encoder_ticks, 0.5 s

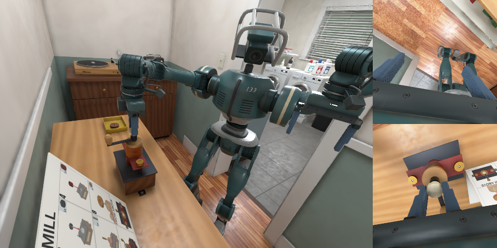R joints 102 23 -87 58 -85 103 -116, 584 -179 219, 0 -1 -100, 48 88 -1, 28. L joints -11 127 34 108 131 -95 35, 357 312 316, 0 0 -100, 0 -100 0, 110. Torso joints 372. Base. Camera 912 221 529, -76 -45 -47, -56 82 13
3212,2313,1056,2711,1086,3217,730,28,1923,3494,2435,3277,3535,970,2444,110,372,0,0,2048

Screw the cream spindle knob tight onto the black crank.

3231,2308,1012,2709,1114,3200,1474,0,1922,3497,2437,3273,3537,968,2442,110,370,0,0,2048
